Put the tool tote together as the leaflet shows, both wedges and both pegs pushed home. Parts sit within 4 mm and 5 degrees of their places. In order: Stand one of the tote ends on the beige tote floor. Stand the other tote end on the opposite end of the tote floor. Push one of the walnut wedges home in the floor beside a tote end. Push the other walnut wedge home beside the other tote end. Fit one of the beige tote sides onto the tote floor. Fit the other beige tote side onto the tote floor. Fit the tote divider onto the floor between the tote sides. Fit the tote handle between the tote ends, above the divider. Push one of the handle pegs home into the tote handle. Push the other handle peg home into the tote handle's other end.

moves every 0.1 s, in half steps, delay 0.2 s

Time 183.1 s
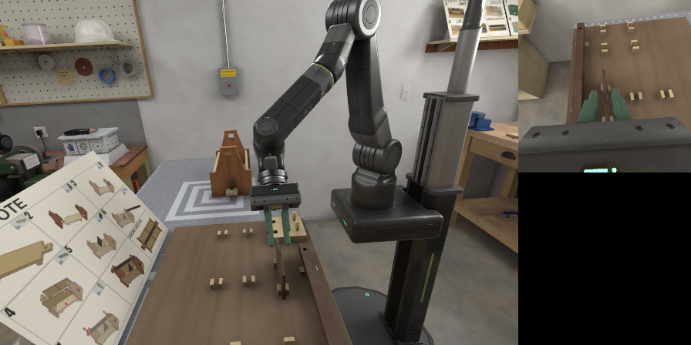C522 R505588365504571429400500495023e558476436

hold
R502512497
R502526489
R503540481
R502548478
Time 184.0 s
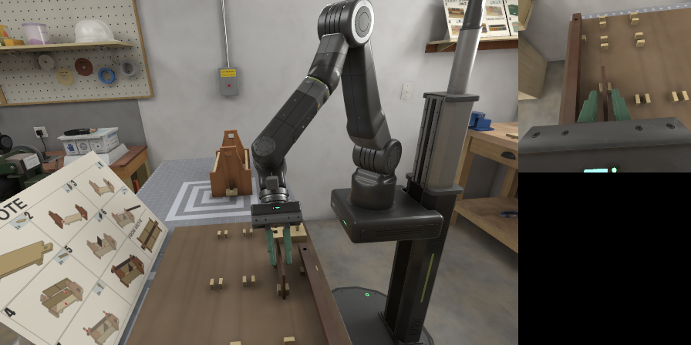C522 R505599361504571429400500495023e550481429

hold
R502498501500500500477
R502498501
hold
hold
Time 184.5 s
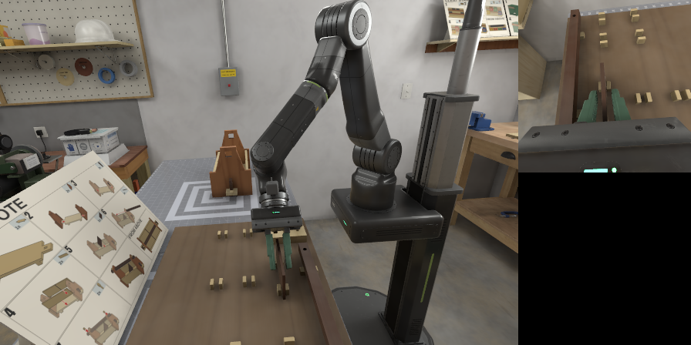C522 R505601361504571429400500495023e550481429

hold
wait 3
R502476504
R501452506
R499422513499504502500
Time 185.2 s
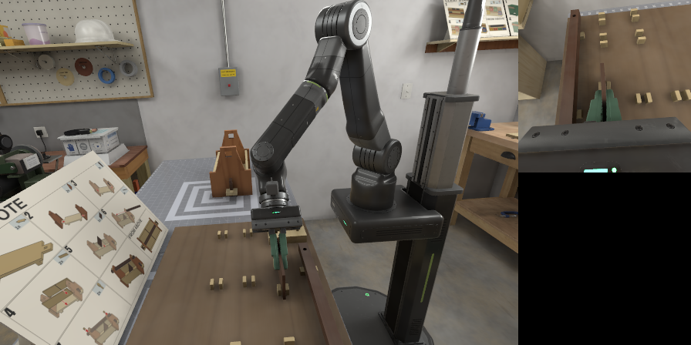C522 R505600361504571429400500495005e550481429

R494406527499510502500
R485414560502518501500
R475434586503524499500
R471450600500528500500
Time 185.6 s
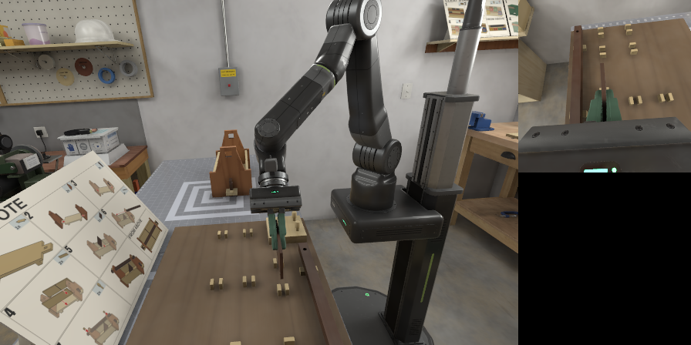C522 R505586363501570429400500498005e560475436

R470458605500532500500
R469460606500532500500
R469460606503532499500
R469460606503532499500
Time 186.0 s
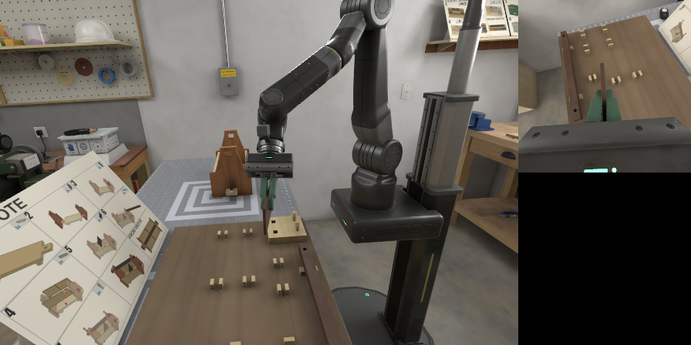C522 R499574383487571431402500519005e571469449

R469462606502532501500
R469460606502532501500
R469460606501532498500
R469460606501532498500
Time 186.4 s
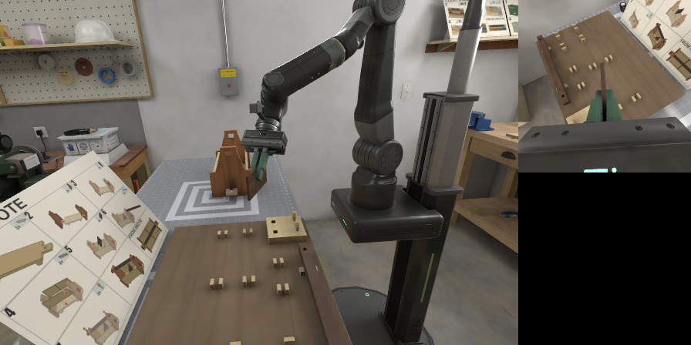C522 R492565406471571436409500541005e582466458

R468462608502534501500
R468462608502534501500
R468462608503532499500
R465468609501532498500
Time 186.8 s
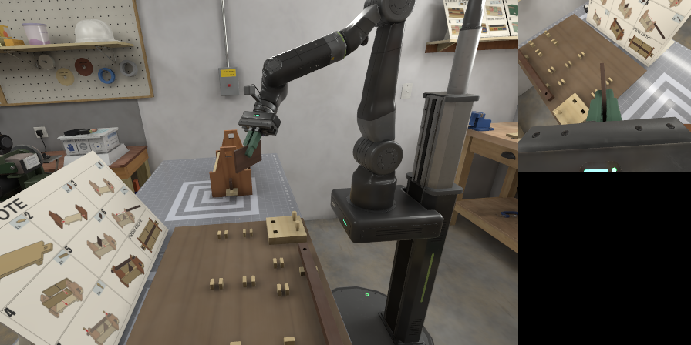C522 R486557429457572445421500561005e591466462

R462476611500532500500
R458484613502532501500
R456492612503534499500
R454496611501534498500
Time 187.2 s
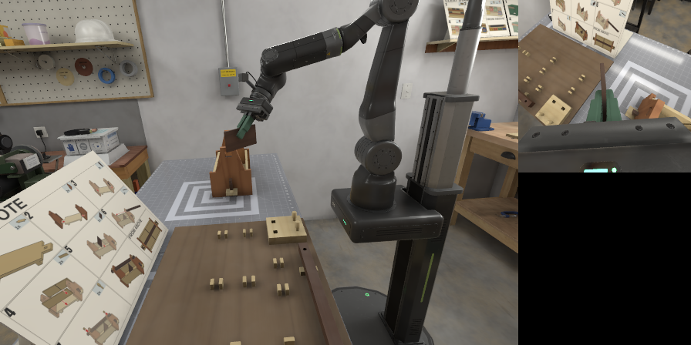C522 R479550452446572456437500578005e593465463

R454500611500534500500
R459514612502534501500
R464528608503534499500
R474554595501534498500
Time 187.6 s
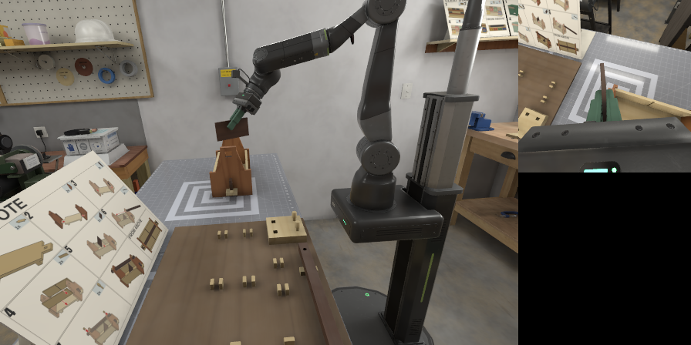C522 R468549479437572473461500592005e583466465

R485578583501534498500
R493592569502530501500
R496594557502526501500
R499580535501516498500
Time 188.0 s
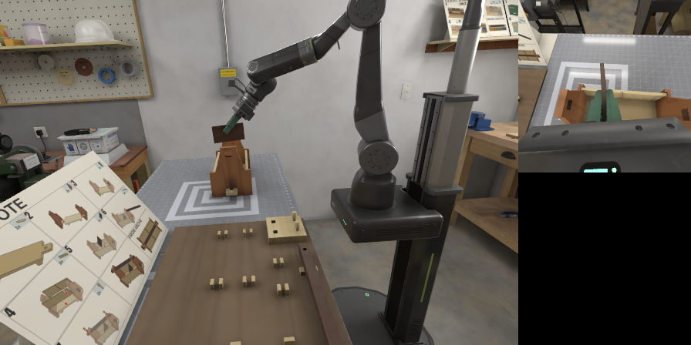C522 R464561499433573489484500599005e572468470

R501558513501508498500
R503530502
R504510498
hold
